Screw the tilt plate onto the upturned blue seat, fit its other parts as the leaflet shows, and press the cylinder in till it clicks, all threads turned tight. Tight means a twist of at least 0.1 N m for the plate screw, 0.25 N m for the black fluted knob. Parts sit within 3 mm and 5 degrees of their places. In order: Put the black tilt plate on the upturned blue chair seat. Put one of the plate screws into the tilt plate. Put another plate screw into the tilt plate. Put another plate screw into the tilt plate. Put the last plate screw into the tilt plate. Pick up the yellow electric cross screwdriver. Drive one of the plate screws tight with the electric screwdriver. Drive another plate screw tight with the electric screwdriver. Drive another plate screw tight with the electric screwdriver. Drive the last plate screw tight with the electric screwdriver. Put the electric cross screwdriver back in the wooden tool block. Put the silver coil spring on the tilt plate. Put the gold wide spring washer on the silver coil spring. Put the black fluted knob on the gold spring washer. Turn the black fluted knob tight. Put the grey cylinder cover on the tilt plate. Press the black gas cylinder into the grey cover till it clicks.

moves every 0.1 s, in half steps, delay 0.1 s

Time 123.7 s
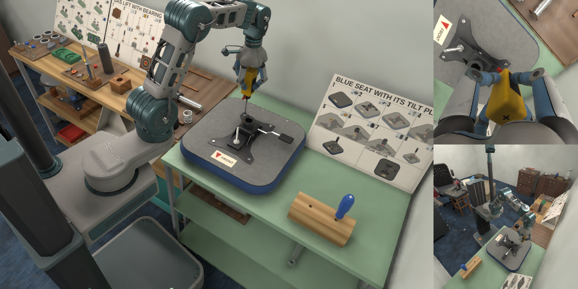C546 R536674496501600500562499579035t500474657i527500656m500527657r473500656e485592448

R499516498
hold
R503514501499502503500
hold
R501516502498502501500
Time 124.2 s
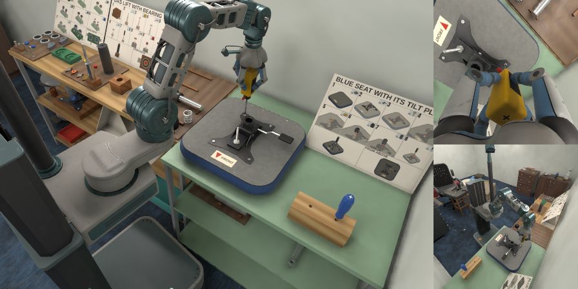C546 R536674496500600501563499578035t500474657i527500656m500527657r473500656e485591448

Rt500531482i458500472m500455469r542500472
R499514498500502500500
hold
R499516498
R501500502500500500500
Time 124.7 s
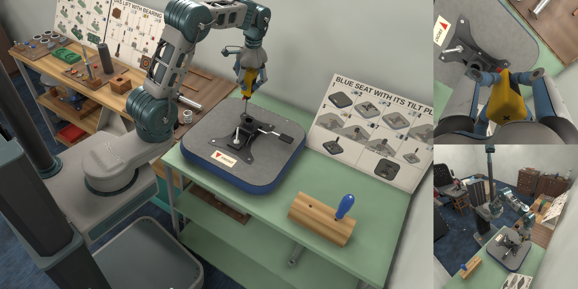C546 R536674496501600501563499578035t500474657i527500656m500528657r473500656e485591448

hold
R501500502
hold
hold
R503500501500498500500
R502496499500490500500
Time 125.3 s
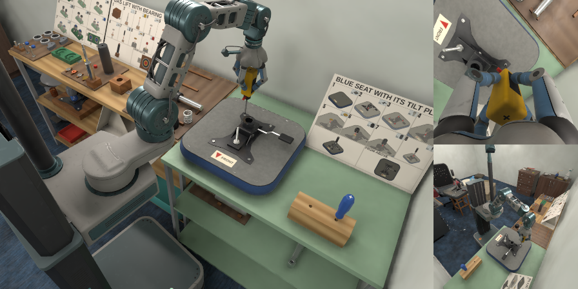C546 R536674497501600501561499579035t500474657i527500657m500528657r473500656e485591448

R502480499
R507462496500498500500
R527458481
R552468465
R570486450
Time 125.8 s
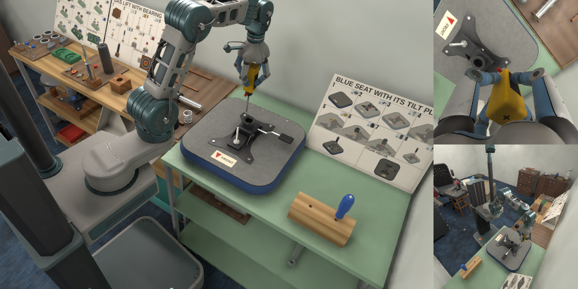C546 R538668495501600500557499582035t500474657i527500657m500528657r473500656e486591446

R575502447
R567512454
R559516460500498500500
R545514469
R534510475
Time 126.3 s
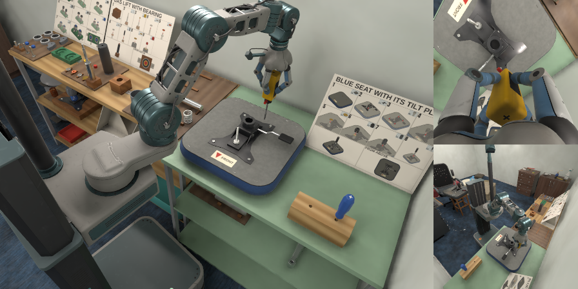C546 R555668484500600500557500582035t500474657i527500657m500528657r473500656e497596442

R517504486
R505500496
hold
hold
hold
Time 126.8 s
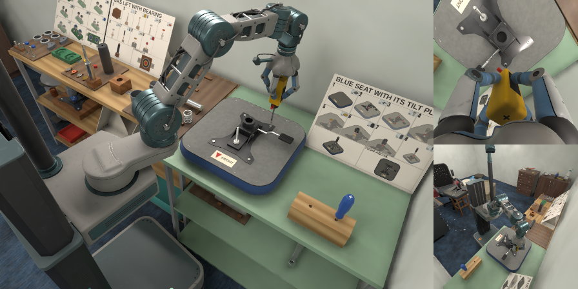C546 R561670480500600500556500583035t500474657i527500657m500528657r473500656e500597441

hold
R500500500
R503504503498500501500
R503508501
R501512502
hold
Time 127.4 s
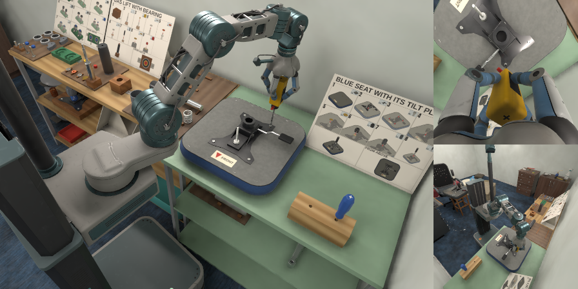C546 R561672480500600499556501583035t500474657i527500657m500528657r473500656e501598442

R499502498
R500500500
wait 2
R500502500
R500508500
R500512500500502500500
R500514500
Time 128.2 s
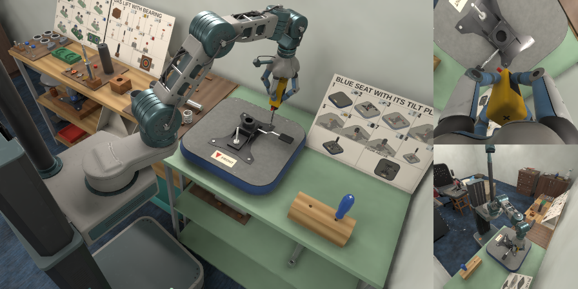C546 R561673480500600500556500583035t500474657i527500656m500528657r473500656e501599442

R499514498500502500500
hold
hold
R498516501500502500500
hold
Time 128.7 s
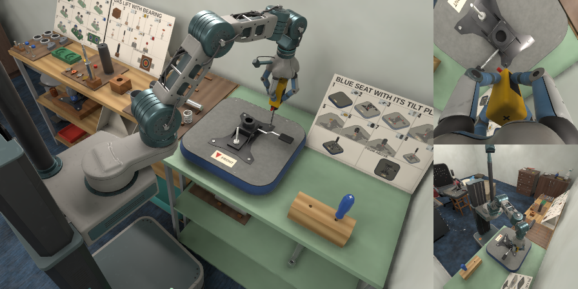C546 R561673480501600500557500582035t500474657i527500656m500528657r473500656e501598442

R503516501499502503500t500530483i458501471m500454468r542501471
hold
hold
R497516499500502500500
hold
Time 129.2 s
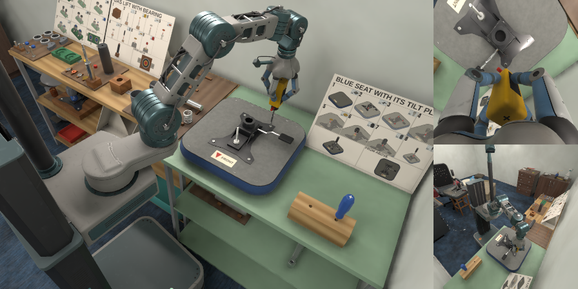C546 R561673480500600500558500581035t500474657i527500656m500528657r473500656e501599442

hold
R501514502498502501500
hold
R501516502
R499516498500502500500
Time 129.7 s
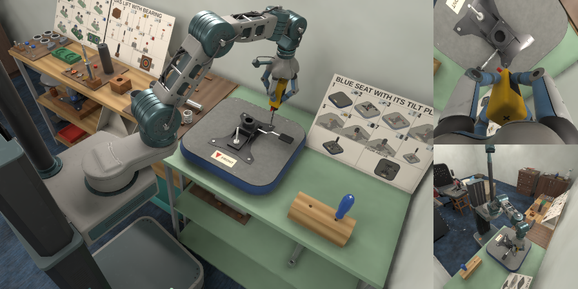C546 R561673480500600500560500580035t500474657i527500656m500528657r473500656e501598442

hold
hold
R503516501499502503500
hold
hold
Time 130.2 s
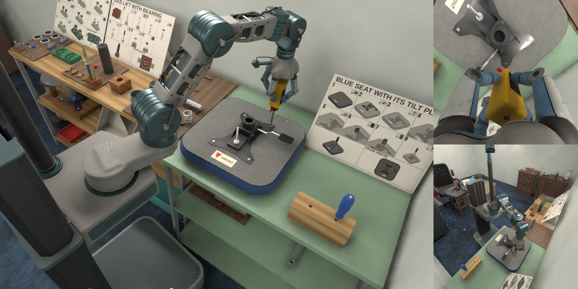C546 R561674480501600500560499580035t500474657i527500656m500528657r473500656e501598442

R497516499500502500500
hold
R500514500
R501516502498502501500
hold
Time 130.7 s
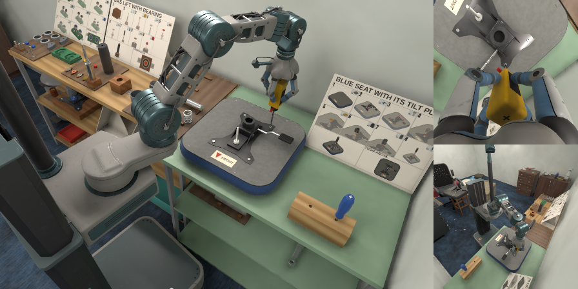C546 R561674480501600500561499579035t500474657i527500656m500527657r473500656e501598442

R501500502500500500500
hold
hold
hold
hold
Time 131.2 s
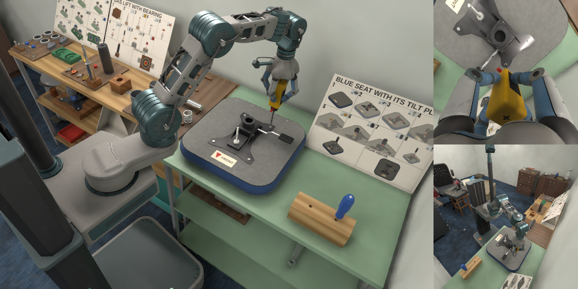C546 R561674480500600500560500580035t500474657i527500656m500528657r473500656e500598442

R502500499500496500500
R502496499500490500500
R502480499500492500500
R501458497
R503436484
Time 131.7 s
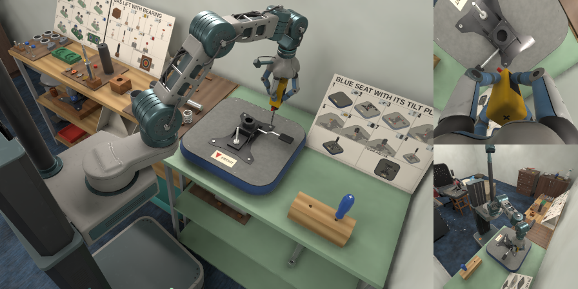C546 R561672480500600500555500584035t500474657i527500656m500528657r473500656e501598441

R507428464
R514430433500502500500
R522440405
R527458387
R528476378
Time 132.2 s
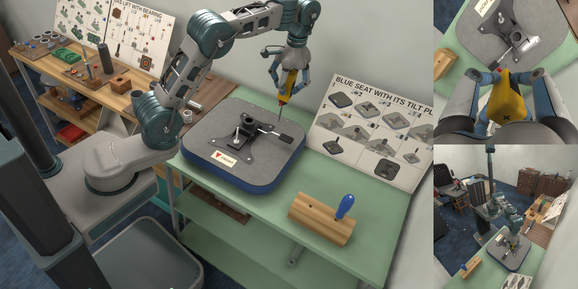C546 R565655464501600500556500583035t500474657i527500656m500528657r473500656e500594434

R525490375500500500500
R525498375
R528506376
R528512376500502500500
R528516376
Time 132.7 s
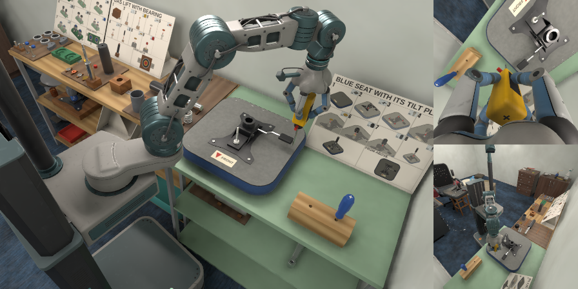C546 R572654431501600500556499583035t500474657i527500656m500528657r473500656e501591417

R528520376
R523524381499500498500
R524526390
R520526404
R520528416500502500500
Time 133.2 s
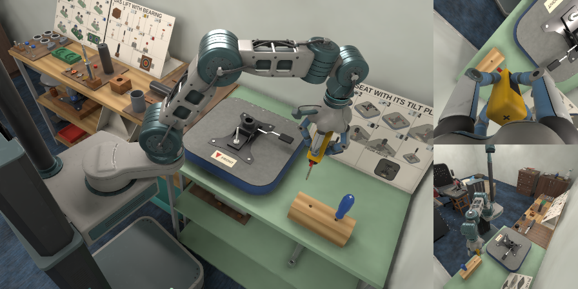C546 R579661400502600500556499583035t500474657i527500656m500528657r473500656e505592402

R516528432
R511526448t500529484i458501471r542501471
R506516473i458501471r542501471
Ri458501471r542501471
Ri458501471r542501471
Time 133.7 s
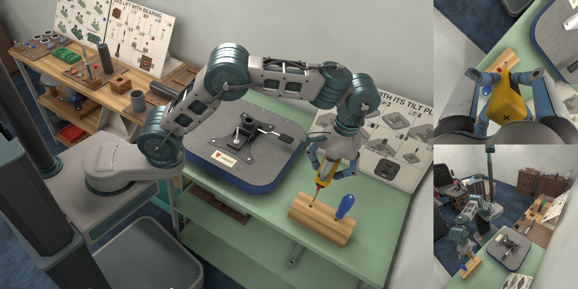C546 R582667386501600501557499582035t500474657i527500656m500528657r473500656e510595393

R499498503i458501471r542501471
Ri458501471r542501471
R498512501i458501471r542501471
R496534501i458501471r542501471
R494552502i458501471r542501471
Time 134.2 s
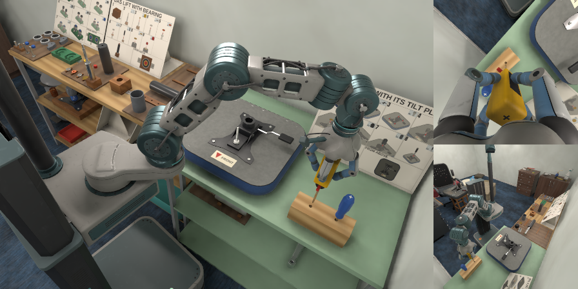C546 R582669386502600500557499582035t500474657i527500656m500528657r473500656e510595394

R496558501i458501471r542501471
R497558499i458501471r542501471
R497568499t500530483i458500472m500455469
R500584500
R510506499501500502500
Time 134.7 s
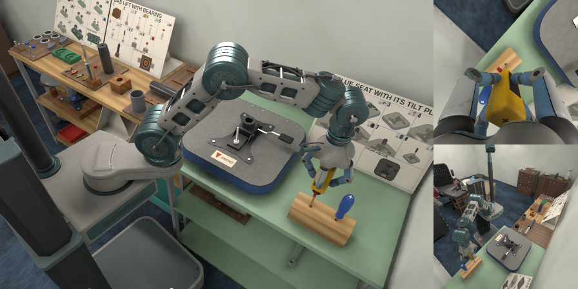C546 R581680386502600501557498582035t500474656i527500656m500528657r473500656e511595394

R512436498
hold
hold
hold
R498470501t500528485i461500475m500458473r539500475
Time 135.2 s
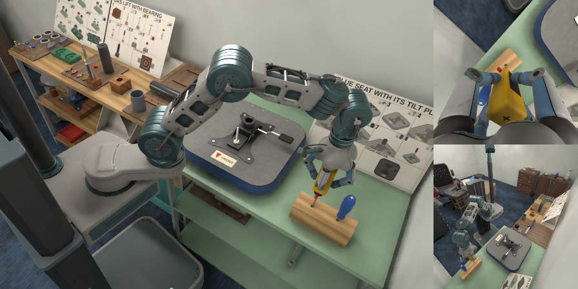C546 R583677386503600501556498583035t500474656i527500656m500528657r473500656e511596394

R496446501t500513494i481500491m500479490r519500491
R497426503t500499500i501500500m500501500r499500500
R488414510t500502499i495500498m500492497r505500498
R461416535t500515493i477500489m500474487r524500489
R433434561t500526486i461500477m500458474r539500476
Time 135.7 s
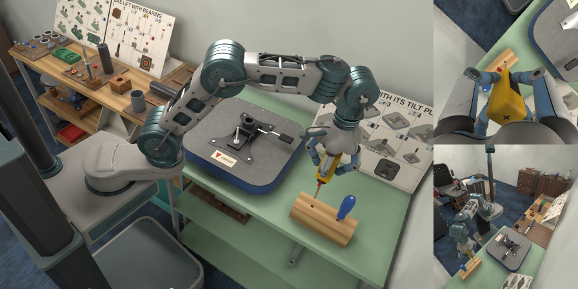C546 R581661388504600501557497582038t500472657i529500657m500529658r471500657e508593394

R414452580t500530483i457500472m500455469r543500471
R407466584499500503500t500529484
R405480585
R406486587
R404490587
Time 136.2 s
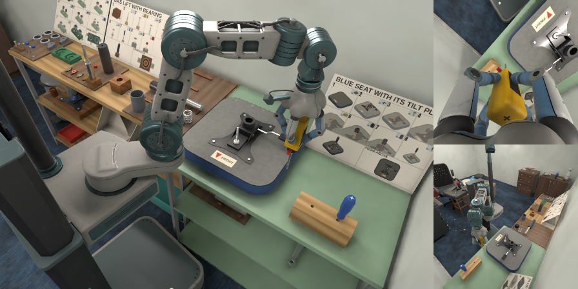C546 R558652409504600500556498582035t500474656i527500656m500528657r473500656e486583405

R404496587499500504500
R404502587
R404504587
R404508587
R406514587
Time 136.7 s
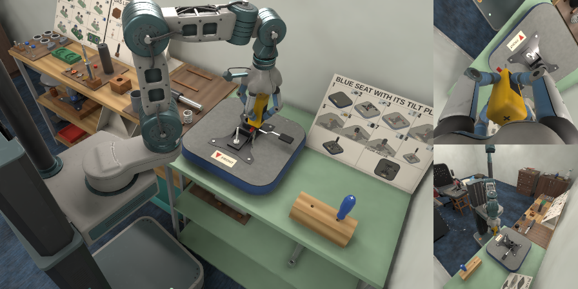C546 R533652431503600500557499582035t500474656i527500656m500528657r473500656e464580412

R409522583
R412528580
R420534572501500504500
R431540562
R449546545
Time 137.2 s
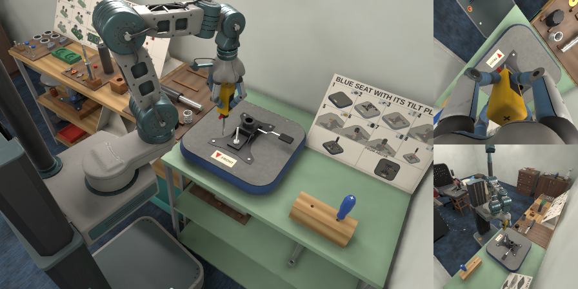C546 R510659452501600500557500582035t500474656i527500656m500528657r473500656e450581415

R464548532
R480546517
R492538507
R496520501500500500500
R498506501
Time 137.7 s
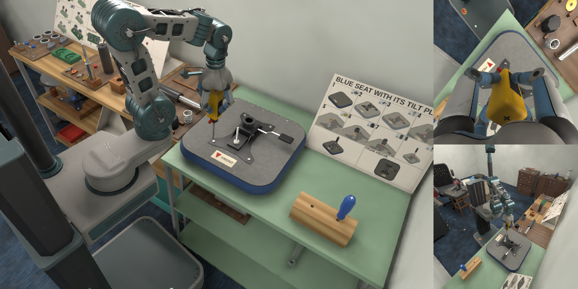C546 R504671458501600500557500582035t500474656i527500656m500528657r473500656e449581418

R500498500
hold
hold
hold
R503500501
R504504501
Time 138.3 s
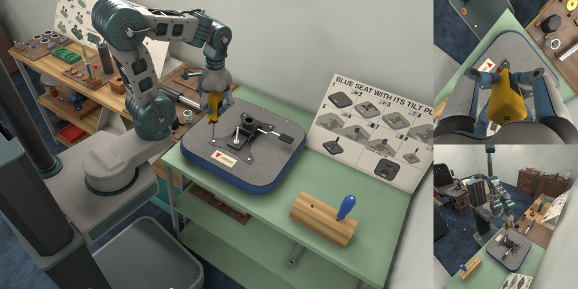C546 R504672458501600500557500582035t500474656i527500656m500528657r473500656e449581418

R504510501
R502514499
hold
hold
R497502499
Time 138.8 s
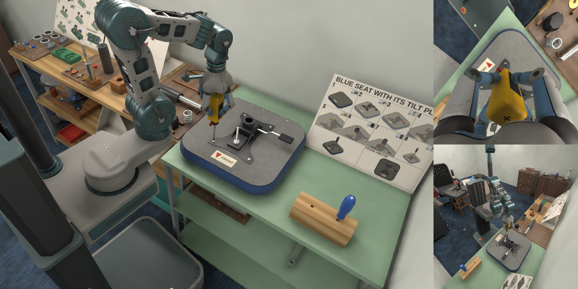C546 R504674459501600500557500582035t500474656i527500656m500528657r473500656e450581419

R497506499
R500508500
R503510501499502503500
R502512499
R497512499500502500500
